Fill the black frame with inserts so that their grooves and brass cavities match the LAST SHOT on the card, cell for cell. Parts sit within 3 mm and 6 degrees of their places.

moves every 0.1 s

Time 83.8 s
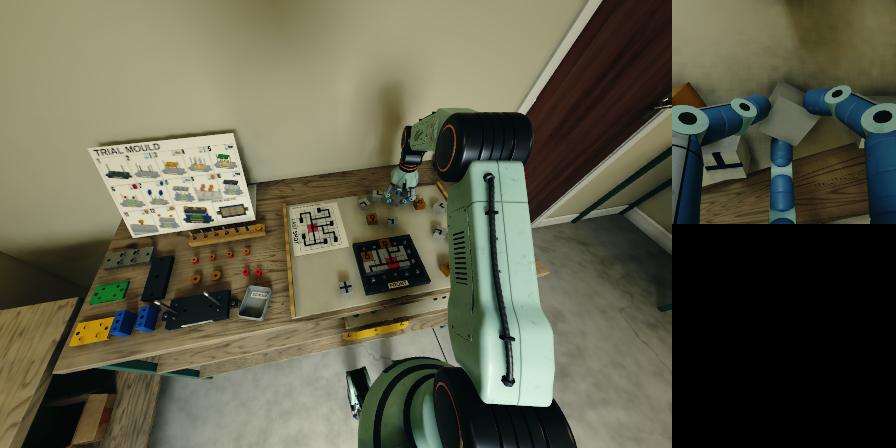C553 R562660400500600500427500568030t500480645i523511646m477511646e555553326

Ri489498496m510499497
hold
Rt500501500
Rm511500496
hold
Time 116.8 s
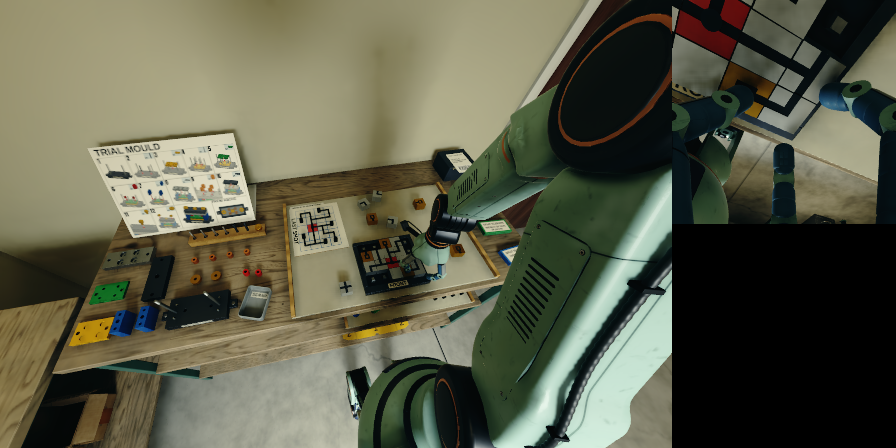C553 R564655326501600500599499517055t500466647i533519646m469518647e555515287

R500496500
R500492501i498499500
R503488502i496498500
R508487504500501500500
R517491509500502500500
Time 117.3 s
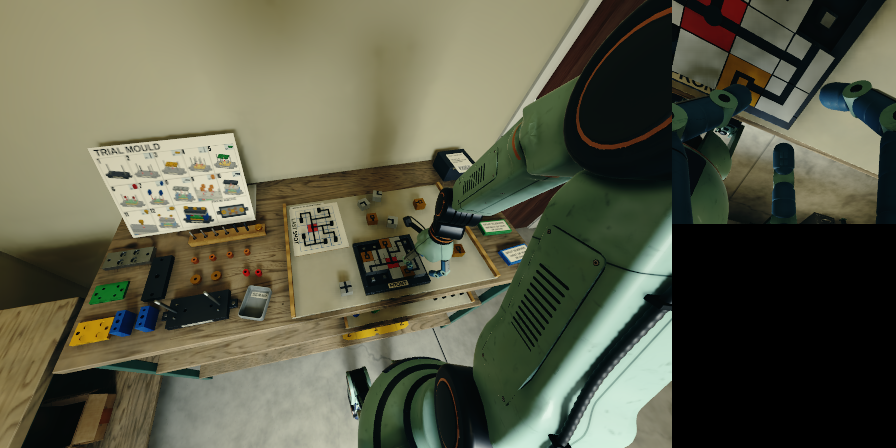C553 R566650327501600500599499517054t500465647i532518646m470517646e555513284

R527495514500502500500i499499500
R536498518500503500500
R541500520500503500500
R543504522500503500500
R543507522500503500500
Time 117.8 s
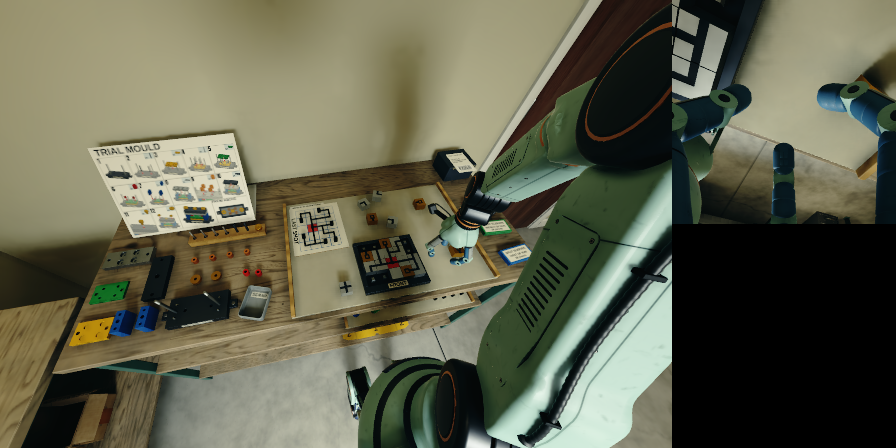C553 R585649337500600500599500511054t500465647i531518646m470517646e563517290

R540510520500503500500
R536511518501503500500
R526510513
R516508508501501499500
R507504504500501499500
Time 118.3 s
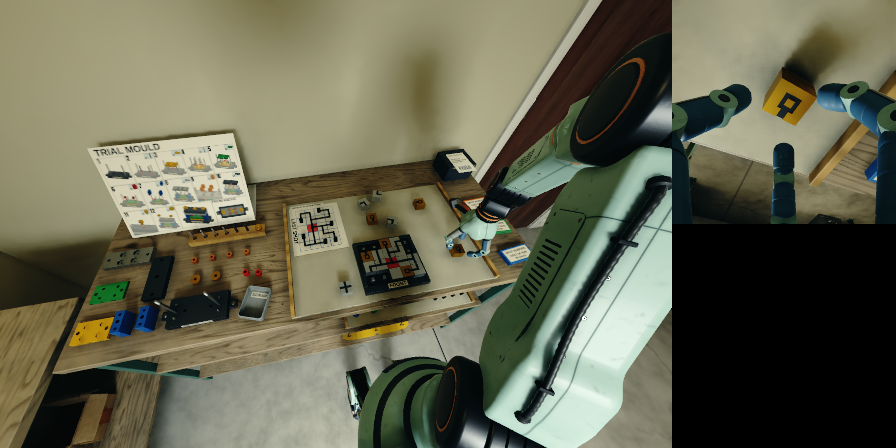C553 R601654344499600500600501507054t500465647i531518646m470517646e573525298

hold
hold
hold
R500505500
R500510500t500506500i495497500m505498500
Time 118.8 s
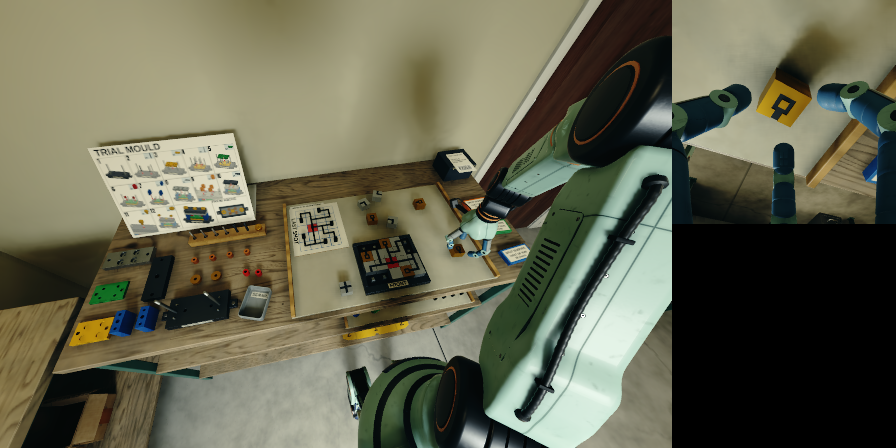C553 R602655345500600500600500507054t500465647i531518646m470517646e573525299

R500512501t500512500i490494500m510495500
R499511500t500512500i490494500m510494500
R500508500t500512500i490494500m510494500
R500505500t500510500i500501500m499501500
Rt500503498i493498497m506498497
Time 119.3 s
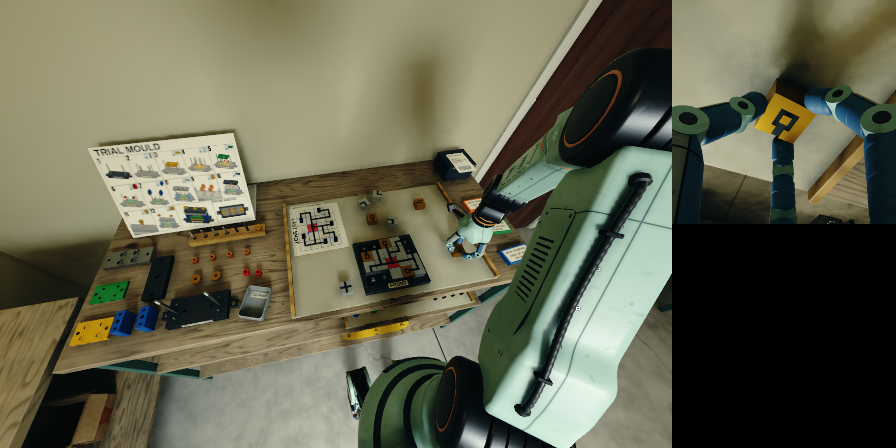C553 R602660345500600500600500507033t500479648i524512648m477512648e575528302

Rt500506496i487494494m513494494
Rt500507494i482490491m518491491
Rt500508496i483492493m517492493
Ri483494493m517494493
hold
hold
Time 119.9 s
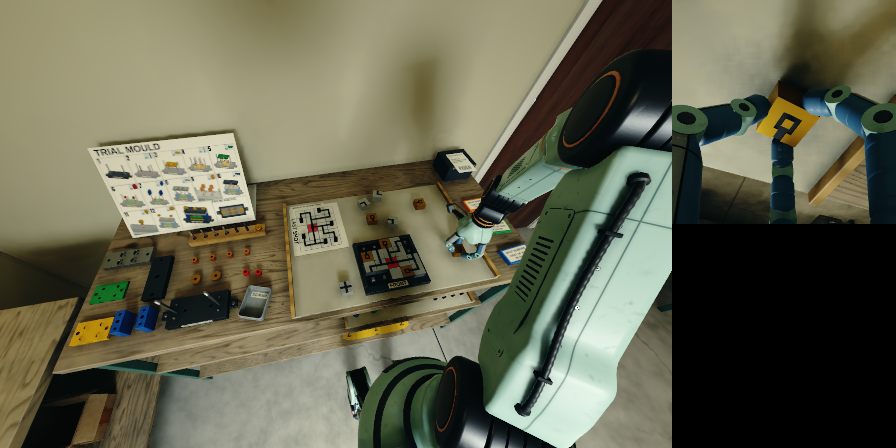C553 R602661345500600500600500507030t500480645i522511646m478511646e575528302

R500495500t500507497m517495493
R500489500
R498482500
R495477500i482495493
R486475499500499500500
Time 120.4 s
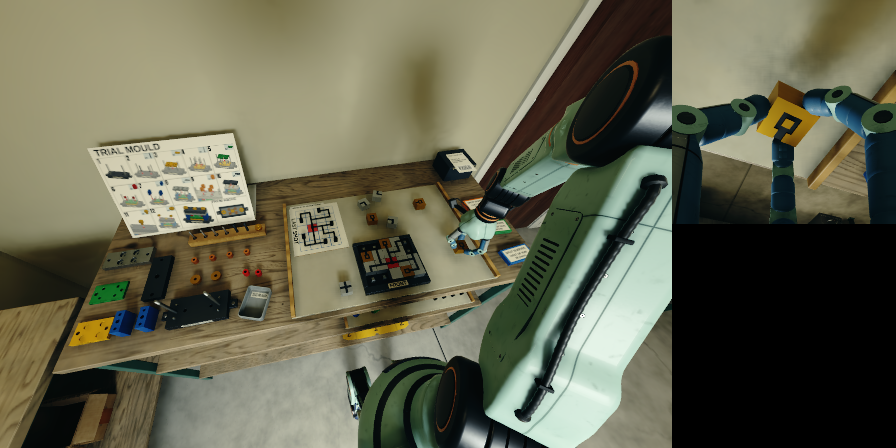C553 R601654345500600500600500507030t500480645i522511646m478512646e572524298

R475478499500498500500
R463485499500497500500
R454493499500497500500i482495492m517496493
R450499498500496500500
R450502497500496500500
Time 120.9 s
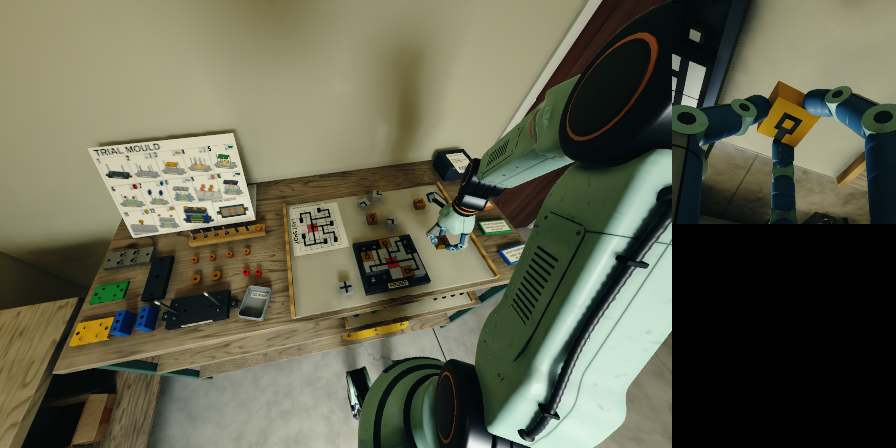C553 R580648344501600500599499512030t500480645i522512646m478512646e561518292

R454504498500497501500t500506498i482496493
R458505498500497501500
R469505498
R481503499500499500500t500505498
R492501500
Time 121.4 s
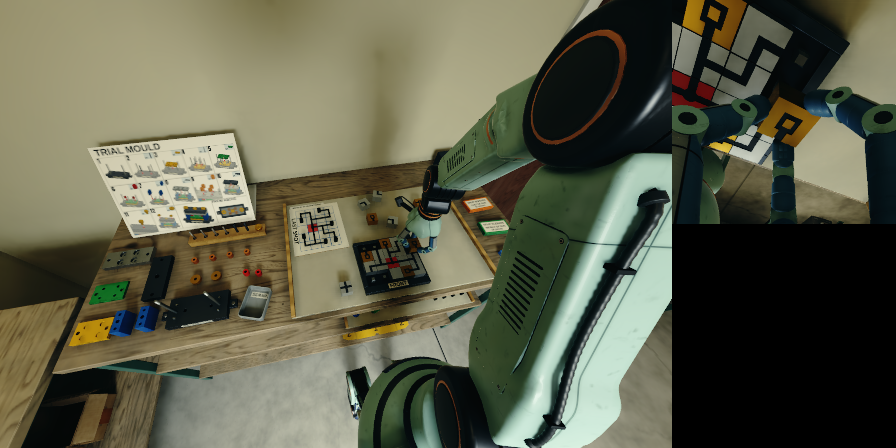C553 R561650344501600500599499517030t500481645i522512646m478512646e554518292

R498500500m518497494
Rm518497493
hold
R500500500
R500504500500499500500t500504498i482496492
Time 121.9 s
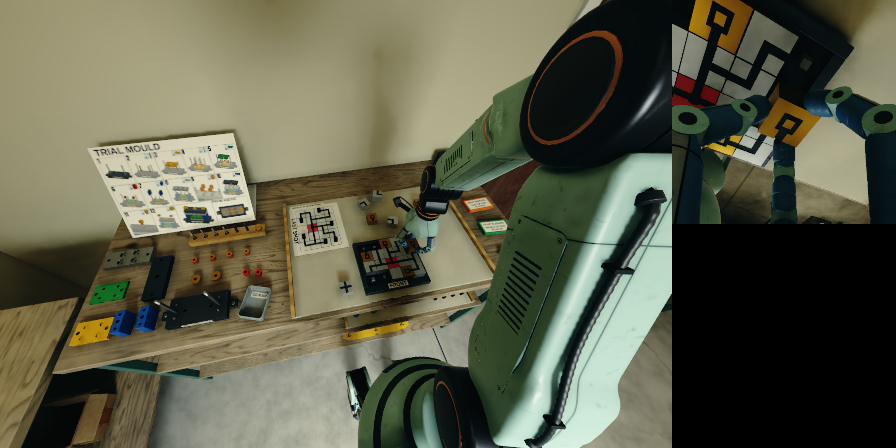C553 R561650344501600500599499517031t500481645i522512646m478513646e554518292

R500507500
R500508499
R499508499t500503499i487496495m514496495
R499506499t500501500i495499499m505499499
R500503499t500499500i501501500m499501500
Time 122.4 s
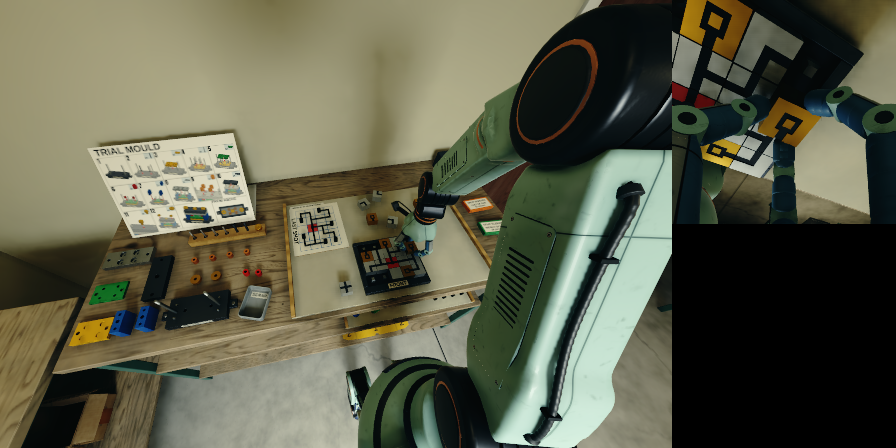C553 R560654343501600500598499518031t500480646i523512646m477513646e554520295

Rt500497500i502502500m497502500
Rt500495500i504502500m496503500
Rt500487501i507505500m492505500
Rt500488501i506504500m494503500
hold
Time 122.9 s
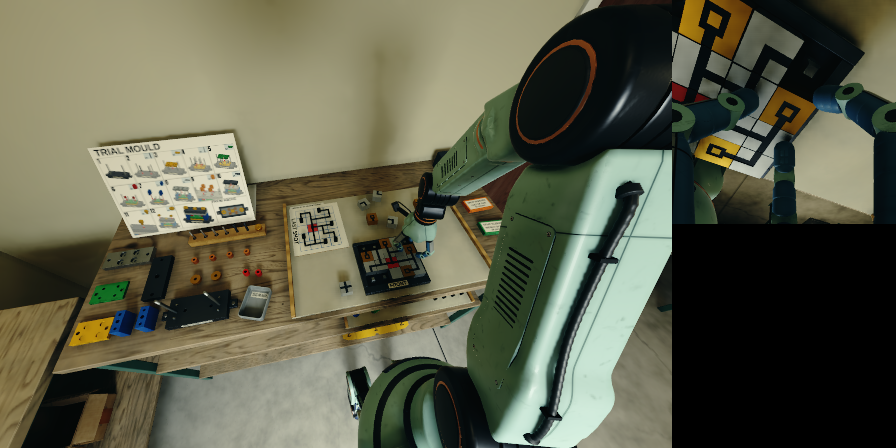C553 R561655343501600500598499518050t500469646i529517647m470517647e554520295

Rm499500500
hold
R500496500t500499500
R500492501
R501488503
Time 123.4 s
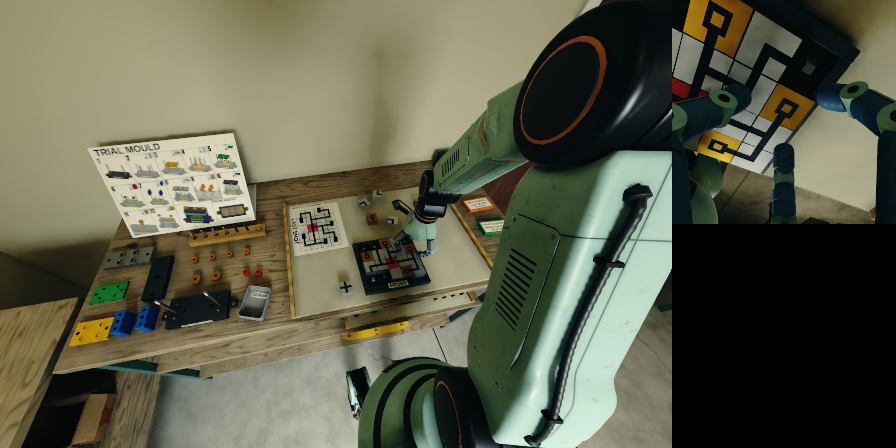C553 R561652344501600500598499518054t500465647i531518647m469518647e554519294

R503487508
R508490519
R513495531
R516499541
R519500546
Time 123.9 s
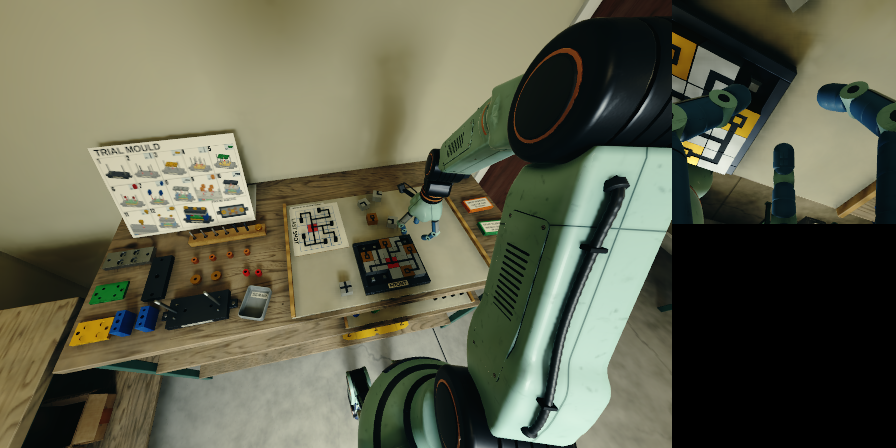C553 R567649359501600500598500518054t500465647i531518647m469518647e556522298

R520500548
R520501548
R519504549
R519507548501500501500
R519510545
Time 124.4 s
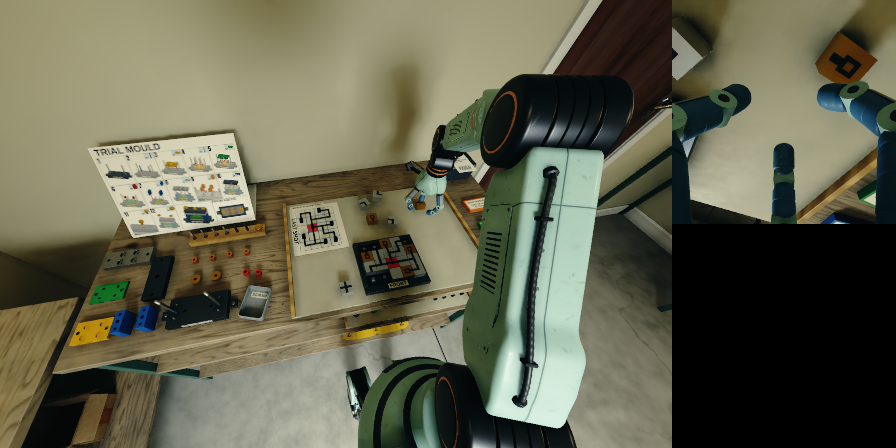C553 R578650384500600500598501517054t500465647i531518647m469518647e562537314

R517512540
R511511529
R507508518
R503504508
R501501502
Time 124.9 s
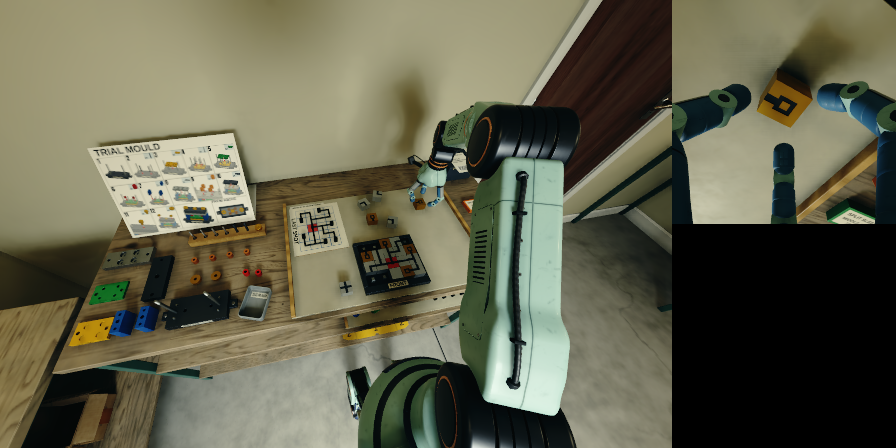C553 R583655396500600500598500517054t500465647i531518647m469518647e566549323

hold
hold
R500505500500501500500
R500510500t500506500i495497500m505497500
R500512500t500512500i490494500m510494500
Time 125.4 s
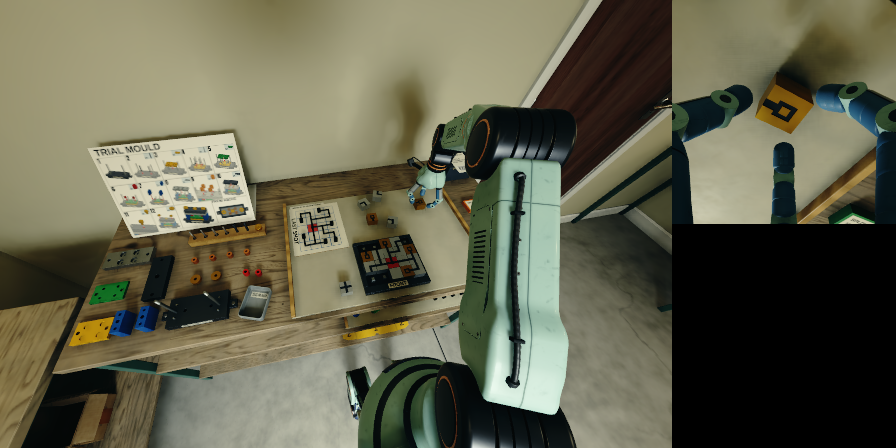C553 R583657396500600500599500517049t500468647i529516647m472516647e566550323

R500511500t500512500i490494500m511494500
R500508500t500512500i489494500m511494500
R500504500t500512500i499500500m500501500
Rt500503498i493497497m507497497
R501502500t500505496i487494493m513493493
